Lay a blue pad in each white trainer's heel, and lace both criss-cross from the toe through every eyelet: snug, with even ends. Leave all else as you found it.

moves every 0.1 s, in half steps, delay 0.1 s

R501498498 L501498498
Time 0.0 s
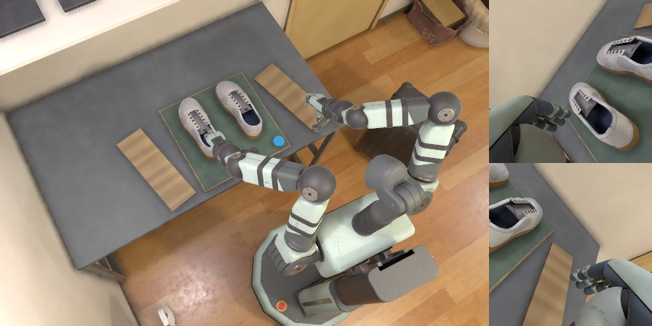C569 R581822415500600500456500590080t513490603i518589604m503590605r489590602e652744381 L502819380501600499543499410081t513510603i518411604m503411605r489410602e561737324

Le492496494
L501500498e481490482
L500500497e476488475
Le483492483
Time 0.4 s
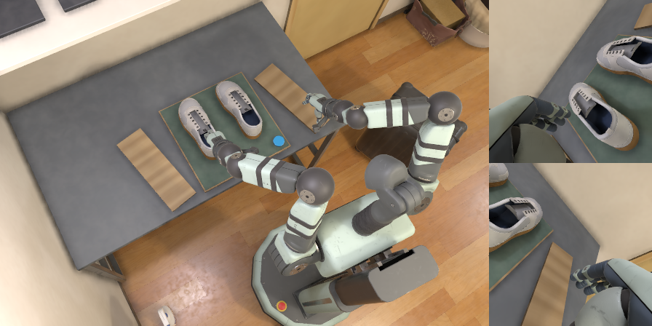C569 R581822415500600500456500590080t513490603i518589604m503590605r489590602e652744381 L503819380501600499543499410081t513510603i518411604m503411605r489410602e560736322

hold
hold
R501500498
B498505502
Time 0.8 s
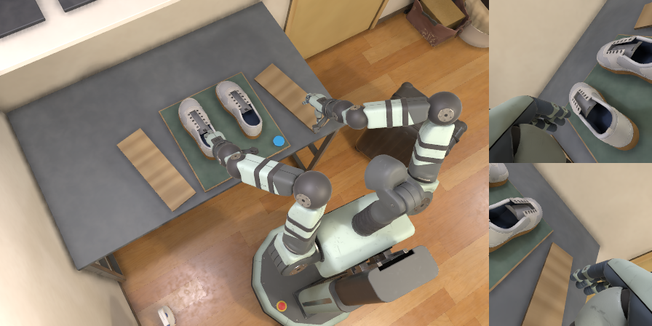C569 R581822415500600500456500590080t513490603i518589604m503590605r489590602e652744381 L502819380501600499543499410081t513510603i518411604m503411605r489410602e558735320

B493516507
B486531514
B480543519
B477549521
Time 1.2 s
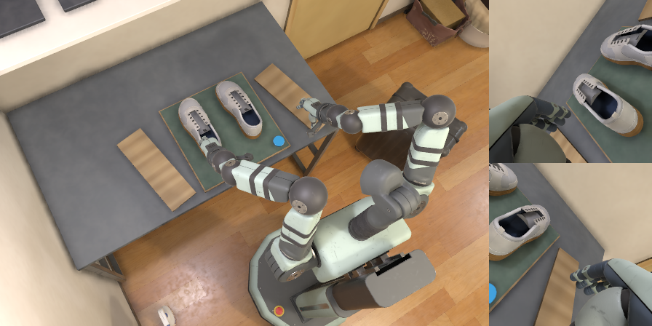C569 R573822408500600499454501589080t513490603i518589604m503590605r489590602e647744377 L496818371500600499545499411081t513510603i518411604m503411605r489410602e553735314

B478547520
B483537516
B490521510
hold
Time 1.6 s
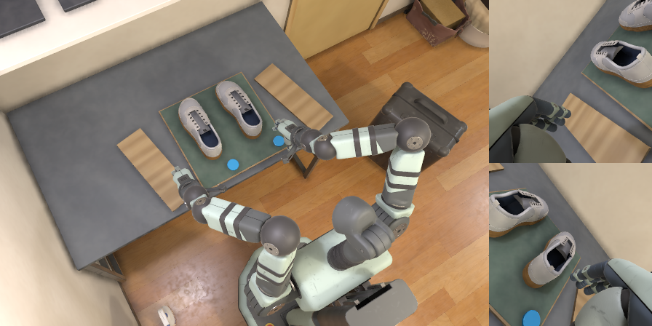C569 R553821388501600501449500586080t513490603i518589604m503590605r489590602e629744363 L477819347501600500550499413081t513510603i518411604m503411605r489410602e539735295

hold
hold
hold
hold
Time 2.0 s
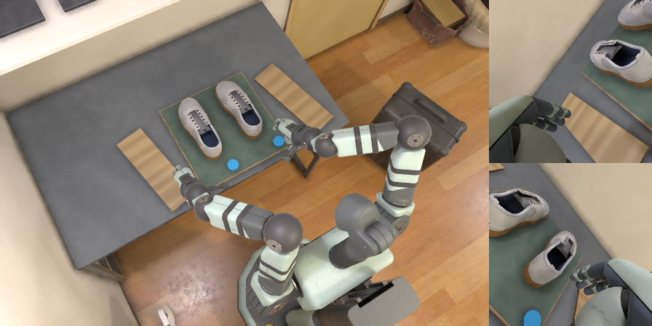C569 R555822390500600499449501586080t513490603i518589604m503590605r489590602e628744362 L479819349501600499550499413081t513510603i518411604m503411605r489410602e538735293

hold
hold
hold
hold
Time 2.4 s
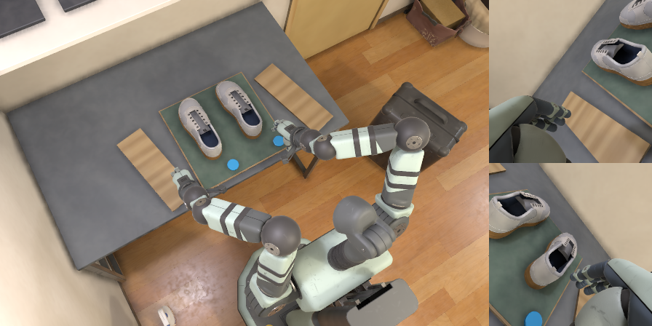C569 R554822389500600500449500586080t513490603i518589604m503590605r489590602e628744362 L478819348501600499550499413081t513510603i518411604m503411605r489410602e538735293

Lr500501500
Li501500500r500515501
Li502500500m501500500r500540492
Lm502500500r502553468
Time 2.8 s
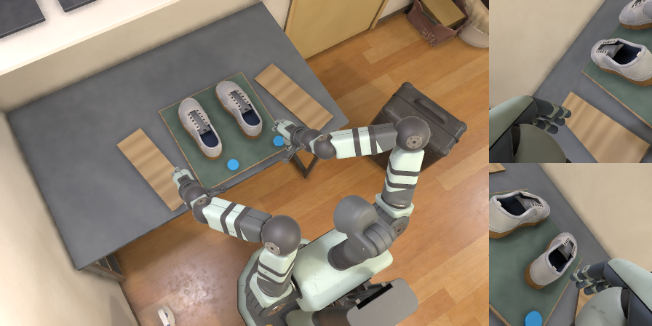C569 R554822389500600500449500586080t513490603i518589604m503590605r489590602e628744362 L478819348501600499550499413081t513510603i518411604m503411605r489419603e538735293

R501498498 Lr502539454
hold
hold
Lr500500495
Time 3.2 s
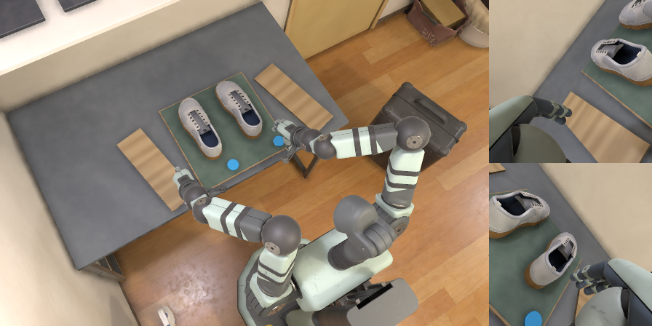C569 R554822389500600500449500586080t513490603i518589604m503590605r489590602e628744362 L478819348501600499550499413081t513510603i520411604m505411605r491466559e538735293

hold
Rr500499500
Ri501500500r500485501
Ri502500500m501500500r500459492
Rm502500500r502447467
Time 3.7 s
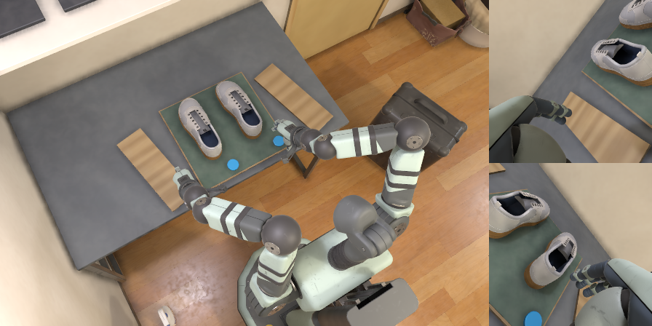C569 R554822389500600500449500586080t513490603i518589604m503590605r489581603e628744362 L478819348501600499550499413081t513511603i520411604m505411605r491466556e538735293

Rr502462457
Rr502484465
hold
Rr500499494
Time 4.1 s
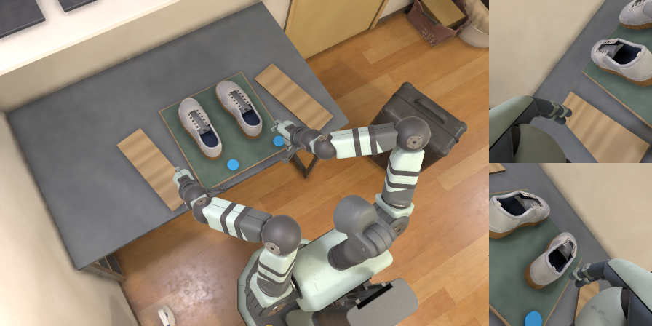C569 R554822389500600500449500586080t513490603i520589604m505590605r491534561e628744362 L478819348501600499550499413081t513511603i520411604m505411605r491466556e538735293

Rt500501500i500496501m500499500r500500496 Lt500499500i500504501m500501500
R499496504497502503500t500504501i500493501m500495500 L512504507500502500500t500495501i500508501m500505500
R495490512493506505500t500508501i500490501m500492500 L525510520500506500500t500492501m500508500
R492482525487512510500t500510501i500489500m500490500 L544522541500510500500t500492501i500505500m500510500e497504510
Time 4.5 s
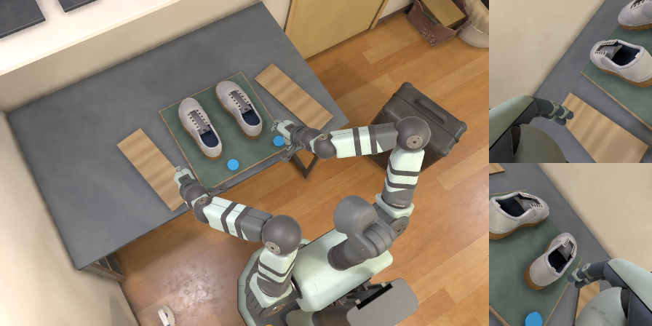C569 R553821390499600499450501586080t513492604i520583605m505587605r491534556e628744362 L480819349501600499549499413080t513508604i520417605m505413605r491466556e538735293

R488476537481518513500t500511500i500489500m500489500 L560532560500514500500t500494500i500505500m500505500e483502504
R484472544477520515500t500511500i500490500m500489500 L572538570502518501500t500495500m500505500e475502505
R481470544476522516500t500511500i500496500m500489500 L575540572502520501500t500491501i500504501m500504500r500500499e472508515
R482468547475524518500t500506500i500496500m500495500 L578540575502520501500t500498500i500501500m500501500e474514528
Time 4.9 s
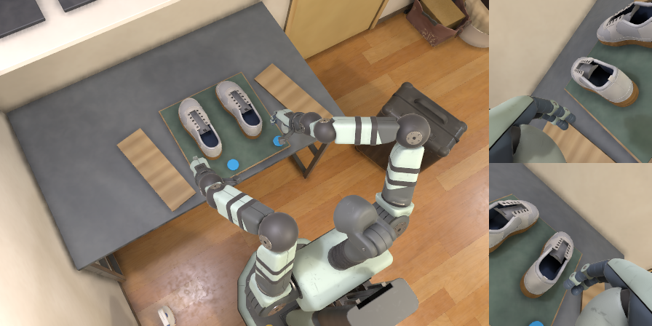C569 R550816398489598485461509591054t513505604i520570606m505573605r491534556e629746365 L492826362500600499539499408065t513499604i520423605m505422605r491466556e537736295

R483470546475522518500t500501500i501500500m501500500 L577540574500520500500t500497500i500501500m500501500e471520535
R483470546475522518500t500508499i500495499m500497499r500500499 L578544572500520500500t500489500i500505500m500506500r500500498e469526544
R481470544476522516500t500501500i500499500m500499500r500501500 L573548568501520498500t500501500i501500500m500501500r501500500e466534550
R481470542477522515500t500504500i500498500m500497500r500501500 L558562556503522500500t500504500i500499500r500500501e470542558
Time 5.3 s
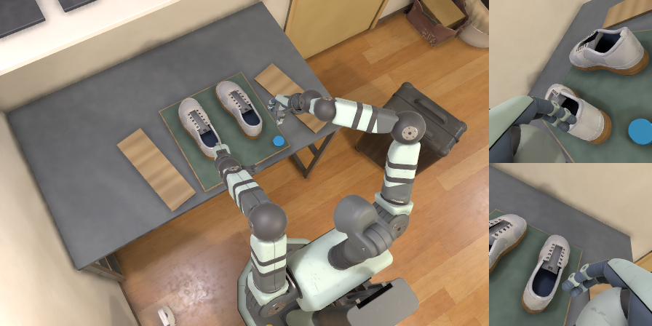C569 R546810407473592471474522594043t513512604i520567605m505569605r491534555e629750369 L508835377500600499526499403053t513491605i520426606m505426605r491466554e531740301

R482472540479522516500t500498500i500501500m500499500r500500501 L542576540502524501500
R486478530484516513500m500499500 L525570520502520501500
R490486518490510510500 L511550506500514500500
R495492506493506505500 L501524498
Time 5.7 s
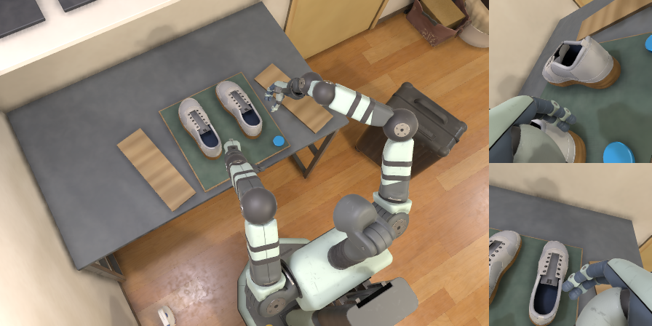C569 R542805415460584463484533593043t513511604i520567605m505568605r491534556e625753372 L516849385500600500511500401061t513497605i520424606m505424605r491466556e527748313

Rr500500499 L498508496
hold
hold
hold
hold
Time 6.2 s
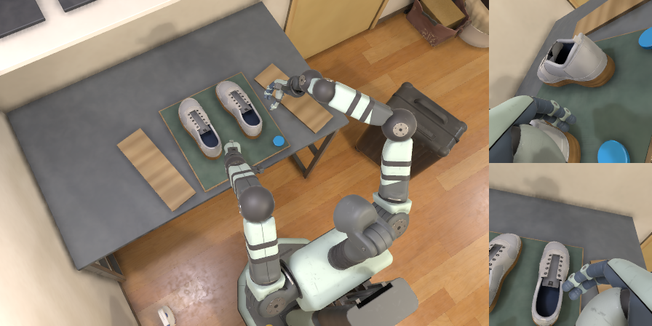C569 R542804416458582462485535592044t513511604i520567605m505567605r491534555e625754372 L516851385500600500510500400061t513498605i520424606m505424605r491466556e525750314

R501498496 L500498497
L499496494
hold
L500498497
R500498497
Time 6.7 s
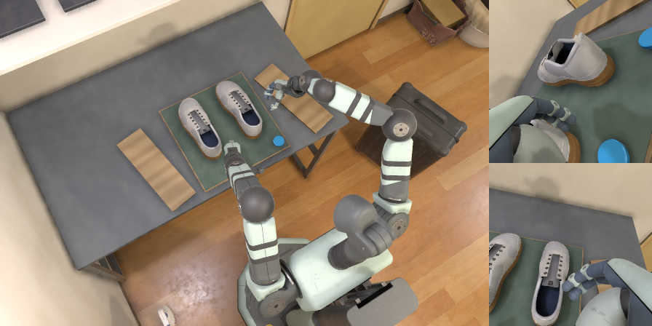C569 R542804415458582462485535593044t513511604i520567605m505567605r491534555e625753372 L516851384500600500510500400061t513498605i520424606m505424605r491466556e525750314

hold
L501504498t500501500i500498500
L500516497t500496500i500501500m500503500r500500499
L500534497t500501500i500499500m500501500r501500500
L500552497t500497500i500501500m500502500
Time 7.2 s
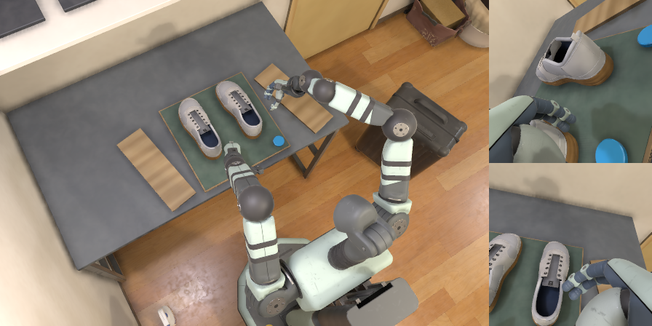C569 R542804415458582462485535593044t513511604i520567605m505567605r491534555e625753372 L516853384500600500510500400059t513497605i520424606m505425605r491466555e525751315

L500558497502502501500t500501500m500499500
L500552497e470538524
L501540498r499500500e464532515
L500530497
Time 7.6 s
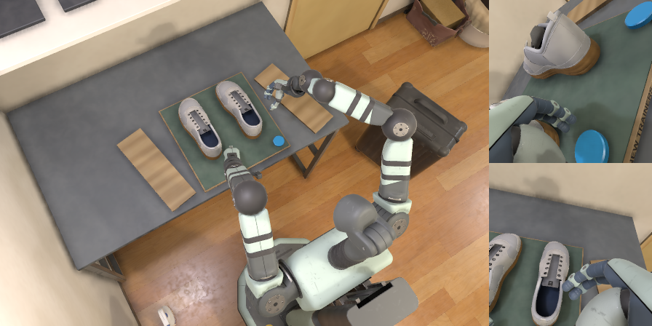C569 R542804416458582462485535592044t513511604i520567605m505567605r491534555e625753372 L516864385500600500509500400059t513497605i520424606m505425605r492466556e522757320

L500520497
hold
hold
Lt500497500m500502500
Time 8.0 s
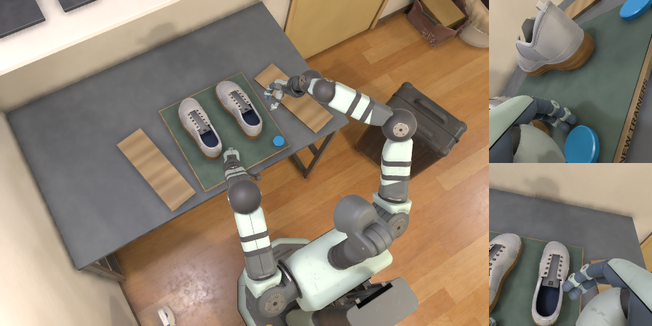C569 R542804415458582462485535593044t513511604i520567605m505567605r491534555e625754372 L516868385500600501509501400060t513497605i520424606m505425605r491466556e519761322

Lt500490500i500504500m500505500r500500498
Lt501484499i500507500m500509499
L501498498r500500497
L500496500t501487499i500506500m500507499
Lt500490498i500508499m500508499r500500498
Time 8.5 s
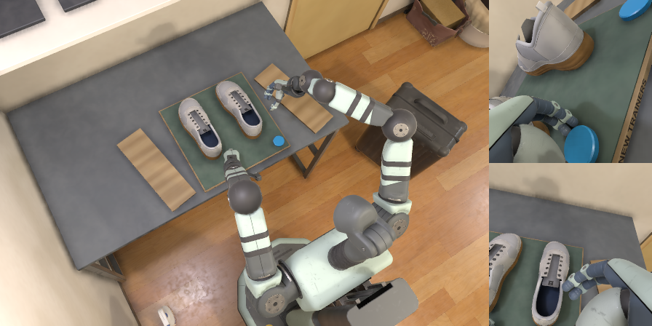C569 R542804415458582462485535593044t513511604i520567605m505567605r491534555e625754372 L516868384500600500509500400043t513487604i519430606m505432604r491466554e519761322

Lt500493499m500509499r500500498
Lt500492499i500506499m500509499r500500498
Lt500490499r500500498
Li500503500r500499498
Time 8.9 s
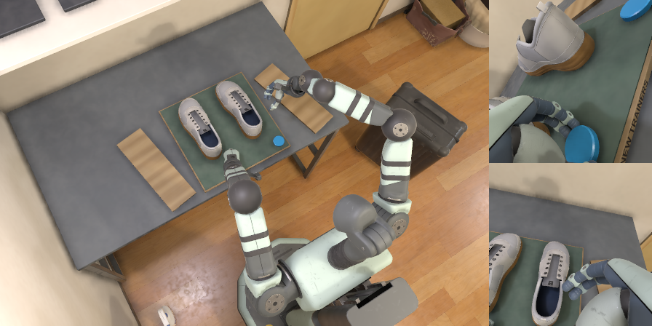C569 R542804415458582462485535592044t513511604i520567605m505567605r491534555e625754372 L516868385500600500509500400038t513485604i520434605m505434605r491466551e519761322

L500492497r500499498
L500478497501498498500
L500462497508494496500
L501446496518488494500r500499498
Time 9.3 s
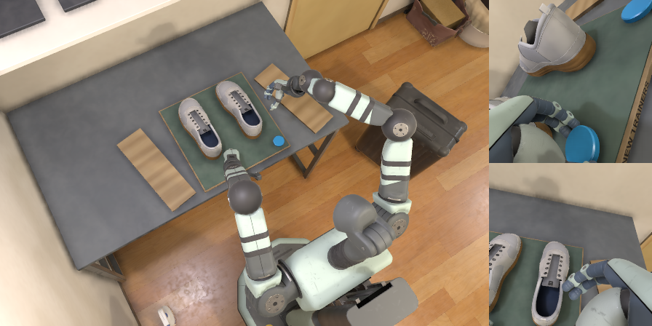C569 R542804415458582462485535592044t513511604i520567605m505567605r491534555e625754372 L516866385500600500509500400038t513486604i520435605m505435605r491465549e519759321

L499436494525482492500
L498430493528478492500
L499430494529478490500
L500436500530480489500
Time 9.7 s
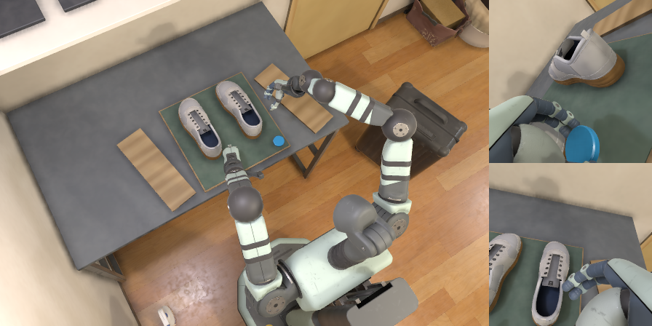C569 R542804415458582462485535593044t513511604i520567605m505567605r491534555e625754372 L516854385504599516521515403038t513486604i520435605m505435605r491465547e519752314

L499442504530480489500
L499448507529478490500
R498502496 L500454510529478490500
R494506492497504503500 L500458513529478490500
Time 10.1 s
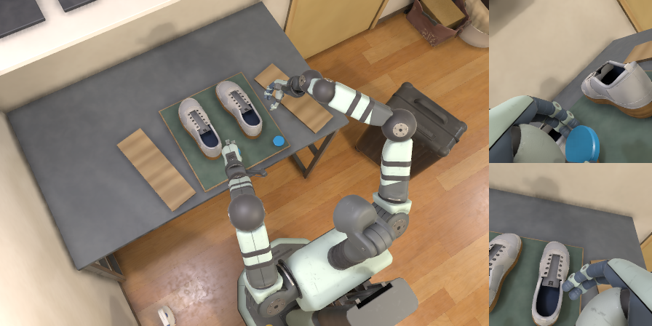C569 R542804415458582462485535593044t513511604i520567605m505567605r491534555e625754372 L516841386508592537537532413038t513486604i520435605m505435605r491464547e520747308

R485512487489510507500 L499462514529480490500
R474522481483516512500 L500466518529480490500
R468530476477520515500 L500470518529478490500
R463534472475522518500 L501470521529478490500
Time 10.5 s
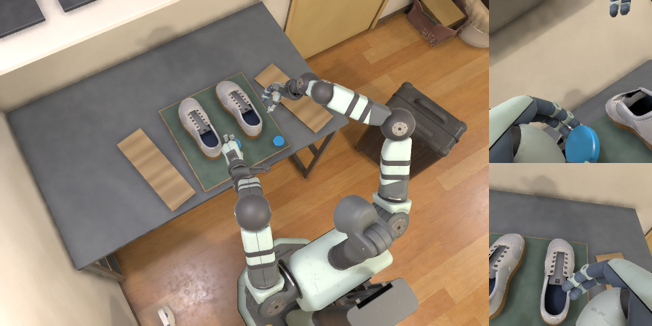C569 R538807413452578460489540591044t513511604i520567605m505567605r491534555e624756374 L515833390507582556553545428038t513486604i520435605m505435605r491464547e523746309

R463534472475524518500 L503470521529480490500e506524531
R465534474476522516500 L502472520529480490500e495530535
R468530476479520516500 L499474517525482492500
R476520482485514511500 L500482513518488494500
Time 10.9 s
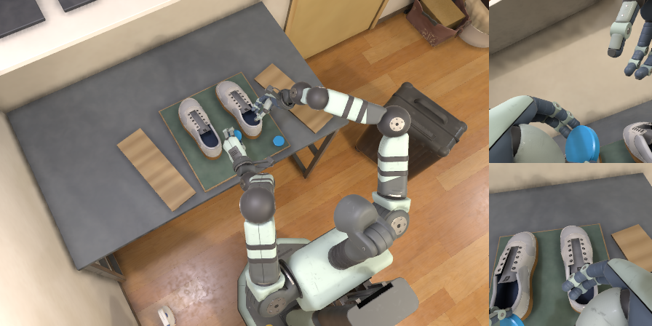C569 R530813408436563456497555583044t513511604i520567605m505567605r491534555e625762379 L515827395503569573566553447038t513486604i520435605m505435605r491464547e526750314

R486510489492508506500 L501488506513492497500
hold
R498500496499502502500 L500498497
hold
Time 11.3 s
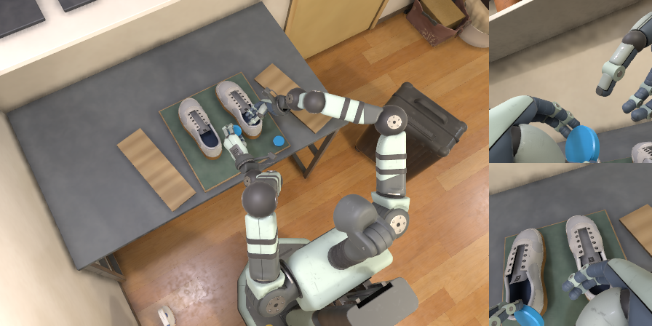C569 R527816406430556456500561579044t513511604i520567605m505567605r491534555e625766381 L515824398500561579571556457038t513486604i520435605m505435605r491464547e528753318

hold
R494504492t500503500i500497500m500497500
R486510489t500505500i500495500m500495500
R478516482
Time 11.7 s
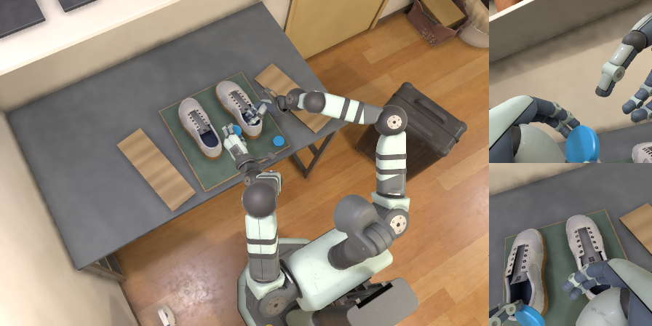C569 R526817406429556457500562579043t513511604i520567605m505567605r491534555e625766382 L515824398499561579571556457038t513486604i520435605m505435605r491464547e528753318

R473518480t500504500i500495500m500495500
R473518480t500504500i500496500m500495500
R474516481i500496500m500495500
R480514483t500503500i500496500m500495500
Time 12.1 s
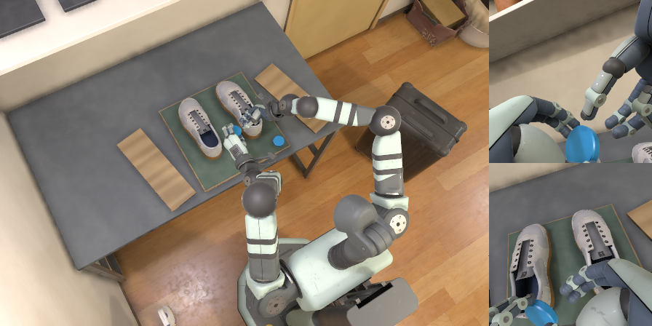C569 R521820402429556456500562579031t513516604i520561605m505561605r491534555e620767382 L515824398499561579571556457038t513486604i520435605m505435605r491464547e528753318

R485510487t500504500i500496500m500495500
R491506492i500496500m500495500
Rt500504500i500496500m500495500
Rt500504500i500496500m500495500
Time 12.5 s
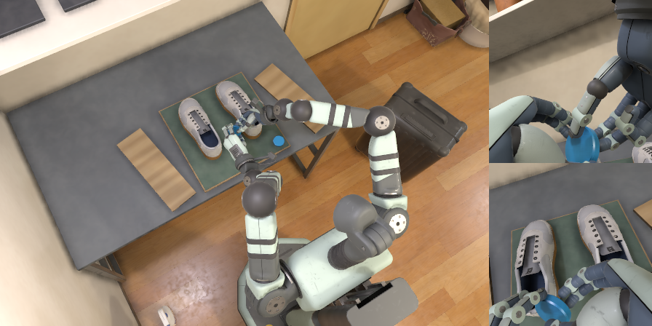C569 R518823400429556456500562579023t513520604i520557605m505555605r491534555e617768382 L515824398499561579571556457038t513486604i520435605m505435605r491464547e528753318

Rt500504500i500496500m500495500
Rt499504500i500496500m500495500
Rt499504500i500496500m500495500
Rt500504500i500496500m500500499
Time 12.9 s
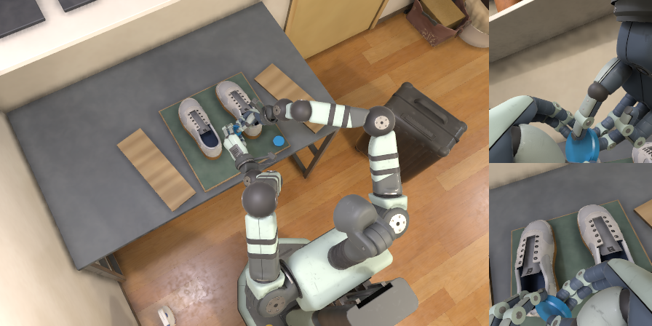C569 R517823400429556456500562579013t513525604i520551605m505549605r491534555e617768382 L515824398499561579571556457038t513486604i520435605m505435605r491464547e528753318

Rt500504500i500495500m500501499
Rt500505500i500495500
Rt500502500i500499500m500498500
Rt501506498i499497498m500496499r500500499 Lt500492499m500506499r500499500
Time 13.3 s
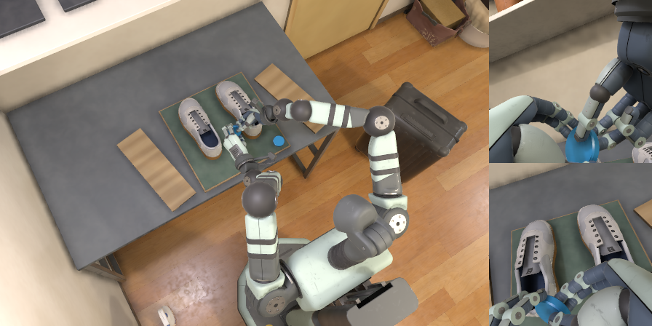C569 R517823400429556456500562579008t513528605i520548606m506549605r491534555e617768382 L515824398499561579571556457038t513486604i520435605m505435605r491464547e528753318

Rt501510496i498495497m499494498r500500497 L503498497t500497500i500501500m500502500r500499500
Rt501511496 L502496494t500501500i500499500m500499500r500501500
Ri499494498m499494498 L501490486r500501500
Rr500500498 L501482477t500501500i500499500m500499500
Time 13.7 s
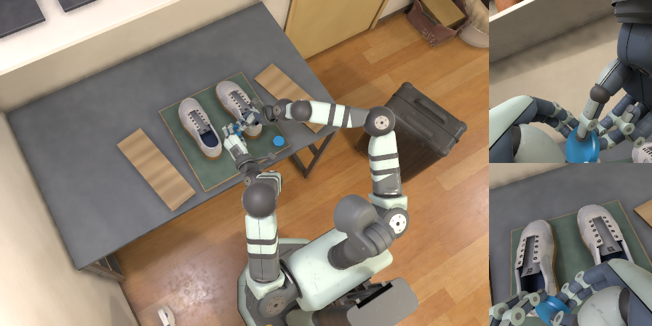C569 R517823400429556456500562579006t512529604i519548605m505548605r491534553e617768382 L515824397499561579571556457040t513486605i520434605m505434605r491464547e528753318

Rr500500498 L498470462498500496500t500501500i500499500m500499500
R500498497501498498500r500500498 L495460452496500492500t500505500i500496500m500496500r500501503
R503498500503496497500 L488462459493498484500t500508500i500492500m500493500r500502505
R505500504506490492500r500501498 L482468472488498474500t500510500i500491500m500491500r501502505
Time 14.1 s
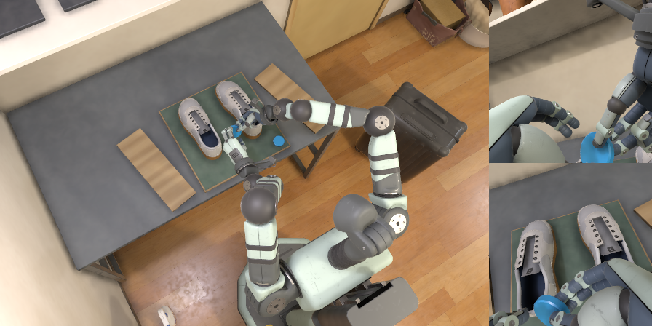C569 R517823400430556456500561579005t512529604i520547605m505548605r491534551e617768382 L515818391501562578572554456043t513488605i520432605m505432605r491465547e526747311

R507502511510484488500 L479478485485498472500m500494500r500501505
R507504516516478484500 L478482492483500470500r500500504
R510504519518474481500r500501498 L480484496484500469500r500499503
R512504520519472480500 L481484498486500470500
